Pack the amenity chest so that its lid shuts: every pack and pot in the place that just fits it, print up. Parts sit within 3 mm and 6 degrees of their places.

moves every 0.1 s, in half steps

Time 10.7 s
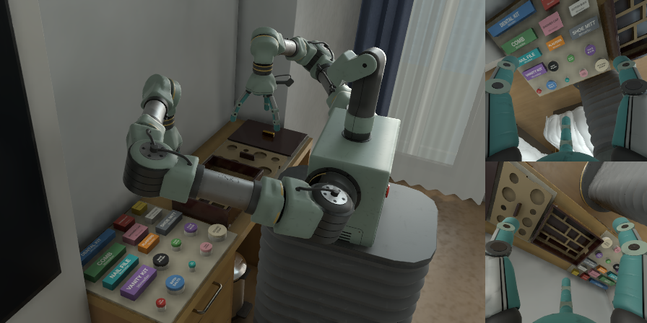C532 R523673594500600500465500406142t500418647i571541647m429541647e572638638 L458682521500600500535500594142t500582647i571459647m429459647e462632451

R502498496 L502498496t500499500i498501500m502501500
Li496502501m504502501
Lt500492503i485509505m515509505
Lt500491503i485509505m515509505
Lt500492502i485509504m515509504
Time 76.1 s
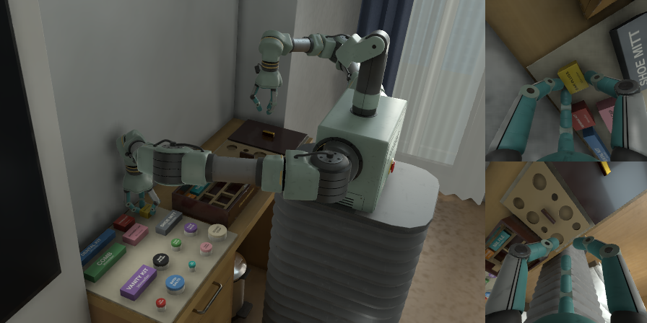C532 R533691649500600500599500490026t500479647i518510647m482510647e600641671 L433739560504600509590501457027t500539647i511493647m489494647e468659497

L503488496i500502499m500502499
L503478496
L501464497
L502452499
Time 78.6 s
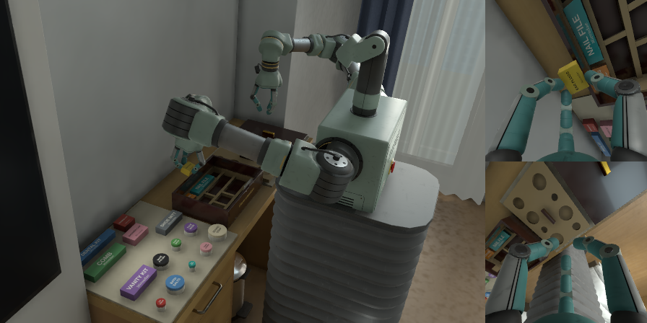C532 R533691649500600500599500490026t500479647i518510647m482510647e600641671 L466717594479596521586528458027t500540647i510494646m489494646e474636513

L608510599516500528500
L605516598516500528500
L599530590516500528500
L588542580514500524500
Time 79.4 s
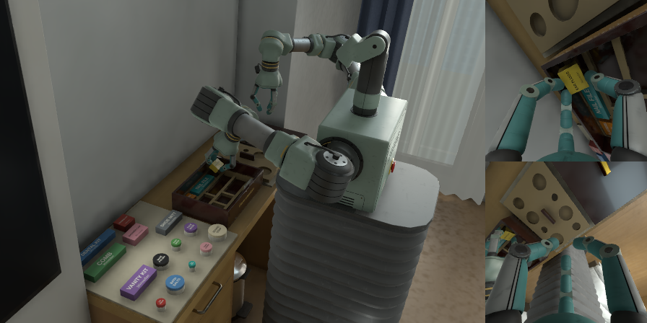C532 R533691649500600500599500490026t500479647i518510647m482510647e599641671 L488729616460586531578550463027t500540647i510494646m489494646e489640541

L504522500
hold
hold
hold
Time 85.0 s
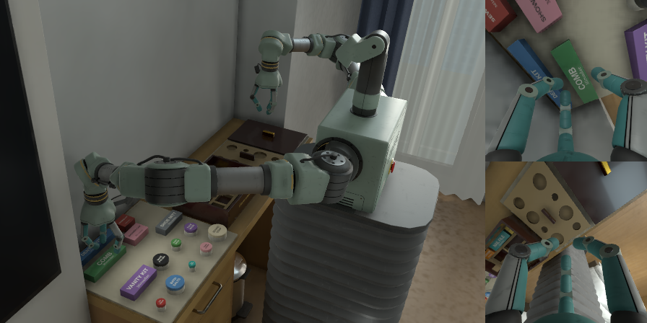C532 R533691649500600500599500490026t500479647i518510647m482510647e600641671 L415730505499600501590501456037t500550647i512493647m488492647e469649463

L487516473497500499500
L493508486
hold
hold
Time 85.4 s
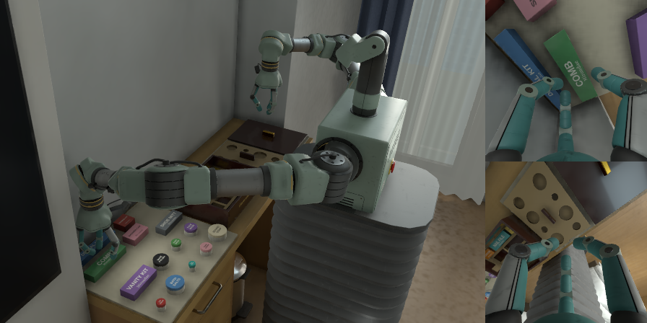C532 R533691649500600500599500490026t500479647i518510647m482510647e600641671 L413732503499600500590500456037t500550647i512493647m488492647e469651464

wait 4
L503496501
hold
hold
L503508501
L503520501
L504530500
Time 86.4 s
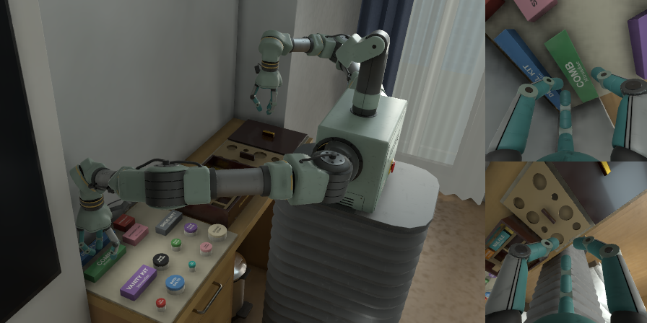C532 R533691649500600500599500490026t500479647i518510647m482510647e600641671 L413733503499600500590501456037t500550647i512493647m488492647e469652464

L504532500
L504526498
L502518499
hold
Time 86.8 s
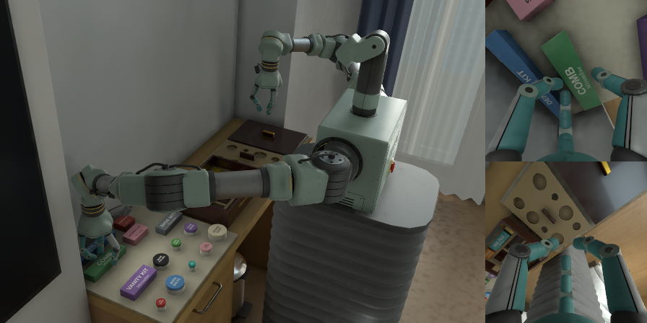C532 R533691649500600500599500490026t500479647i518510647m482510647e600641671 L413738503499600500590501456037t500550647i512493647m488492647e468655465

hold
hold
hold
Lt500495500i499501500m501502500
hold
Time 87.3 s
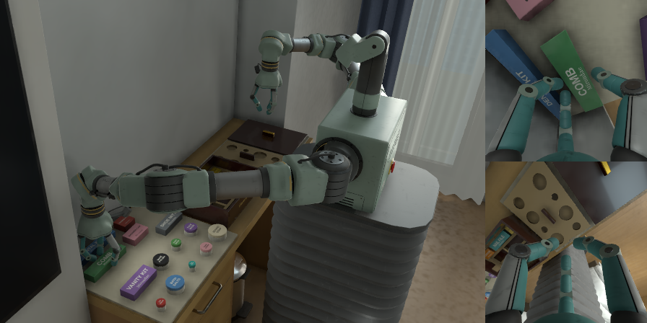C532 R533691649500600500599500490026t500479647i518510647m482510647e600641671 L413739503499600500590501456036t500550647i512493647m488492647e468655465

Lt500495500
Lt500495500i498500500
Lt500495500
Li499500500
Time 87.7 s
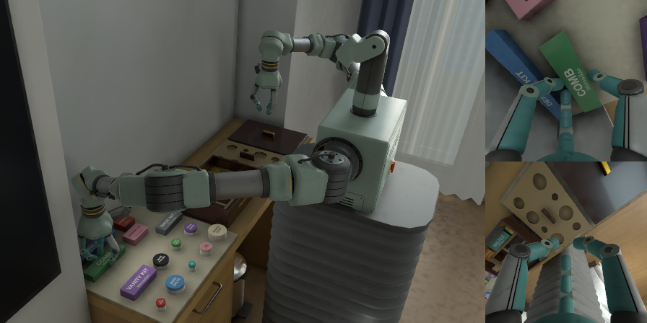C532 R533691649500600500599500490026t500479647i518510647m482510647e600641671 L413739503499600500590501456030t500544647i511493647m489493647e468655465

Lt500495499m501501499
Li499502499
Li499503499m502502499
Lt500496499m502503499
hold
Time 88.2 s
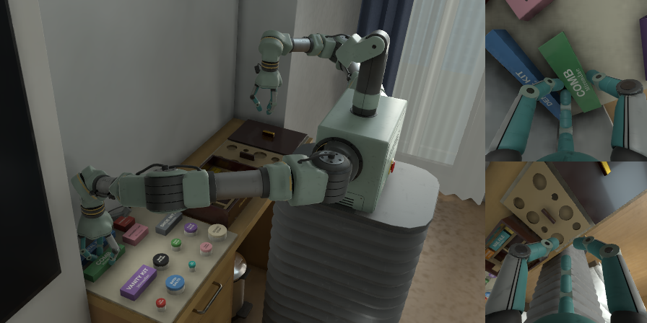C532 R533691649500600500599500490026t500479647i518510647m482510647e600641671 L413739503499600500590501456029t500542647i511493647m490493647e468655465

Lm501503499
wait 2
L504488498
L504478498
L504462498
L502452499
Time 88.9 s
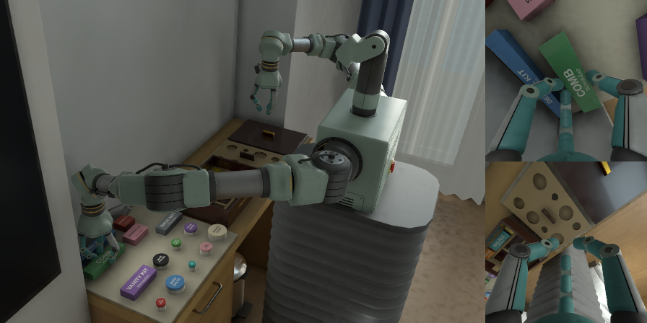C532 R533691649500600500599500490026t500479647i518510647m482510647e600641671 L413737503499600499590501456029t500542647i511494647m490494647e468654464

L503446501
L502448499e502470504
L504462498
hold
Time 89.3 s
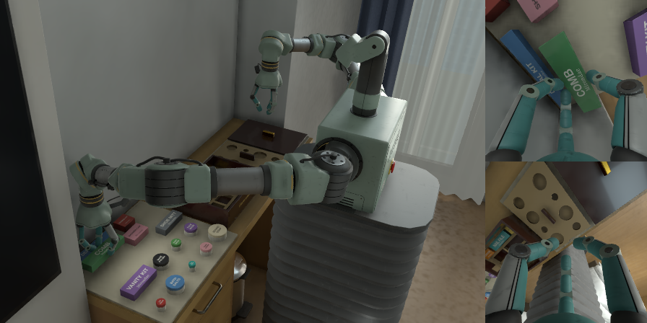C532 R533691649500600500599500490026t500479647i518510647m482510647e600641671 L413729503499600500590501456029t500542647i511494647m490494647e469649463

L504488498
hold
L502496499
hold
L504494503
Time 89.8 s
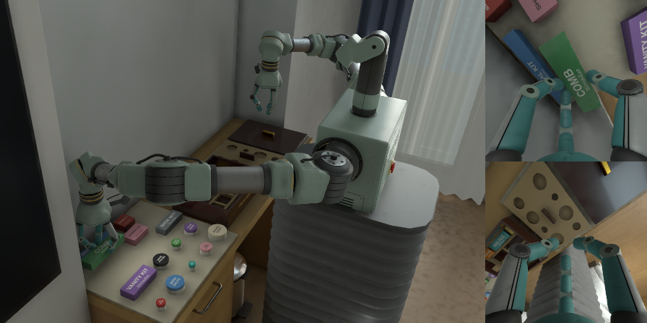C532 R533691649500600500599500490026t500479647i518510647m482510647e600641671 L413728503499600500590501456029t500542647i511494647m490494647e469648463

L512484512
L525470528
L541460549
L556456570
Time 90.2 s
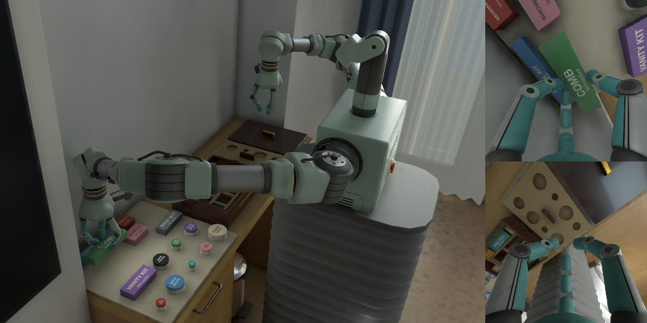C532 R533691649500600500599500490026t500479647i518510647m482510647e600641671 L416725507499600500590501456029t500542647i511494647m490494647e469646463

L572462589501500502500
L582468605
L588476613501500502500
L591480614501500502500e497466562
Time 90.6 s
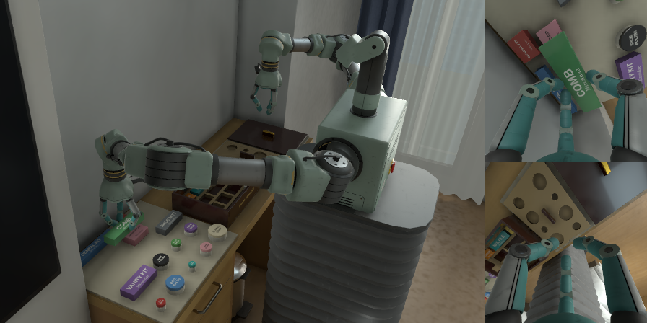C532 R533691649500600500599500490026t500479647i518510647m482510647e600641671 L427720522498600500590502456029t500542647i511494647m490494647e469640468

L592484616502500504500e498464570
L593488615
L593490615504500503500
L593494615
